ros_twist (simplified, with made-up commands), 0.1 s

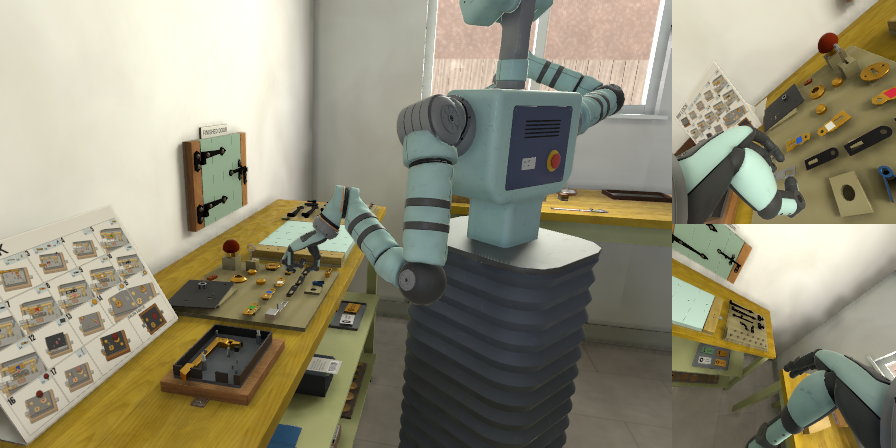R 365 -425 415, 0 0 -100, 100 0 0, 81, tips 13 -10 103, 18 89 104, 3 90 105. L 252 377 62, 0 2 -100, -44 -90 -2, 13, tips 14 -21 90, 14 -58 91, 6 -36 63. Base. Camera -632 953 478, 77 -59 -27, -60 -80 2

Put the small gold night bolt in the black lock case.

right_twist: {linear: {x: 0.000, y: 0.000, z: 0.000}, angular: {x: 0.00, y: 0.00, z: 0.00}}
right_gripper: {position: 0.081}
right_thumb: {thumb_x: 0.000, thumb_y: 0.000, thumb_z: 0.000}
right_index: {index_x: 0.000, index_y: 0.000, index_z: 0.000}
right_middle: {middle_x: 0.000, middle_y: 0.000, middle_z: 0.000}
left_twist: {linear: {x: 0.110, y: -0.195, z: -0.014}, angular: {x: 0.01, y: -0.04, z: -0.67}}
left_gripper: {position: 0.013}
left_thumb: {thumb_x: 0.000, thumb_y: 0.000, thumb_z: 0.000}
left_index: {index_x: 0.000, index_y: 0.000, index_z: 0.000}
left_middle: {middle_x: 0.000, middle_y: 0.000, middle_z: 0.000}
cmd_vel: {linear: {x: 0.000, y: 0.000}, angular: {z: 0.00}}
